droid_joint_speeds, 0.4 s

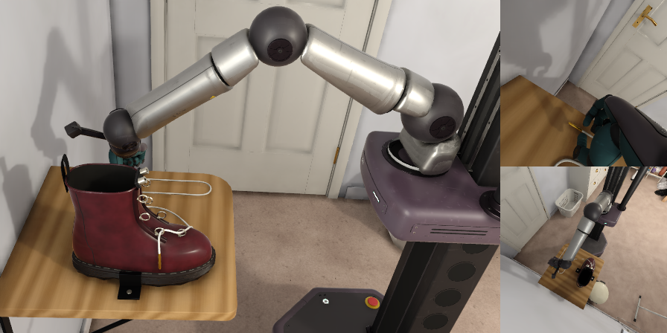R joints -2 68 -7 62 140 -53 -62, 694 -123 15, 11 0 -99, 0 -100 0, 5, tips 18 33 106, 18 61 108, 6 43 74, -10 40 66, -21 39 59. Torso joints 652. Base. Camera 506 815 748, -10 -80 -59, -99 5 11

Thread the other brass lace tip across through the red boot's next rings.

[0.03, 0.09, -0.01, -0.01, -0.04, 0.08, 0.05, 0.95, 0.000, 0.000, 0.000, 0.000, 0.000, 0.000, 0.000, 0.000, 0.000, 0.000, 0.000, 0.000, 0.000, 0.000, 0.000, 0.000, 0.000, 0.000, 0.000]
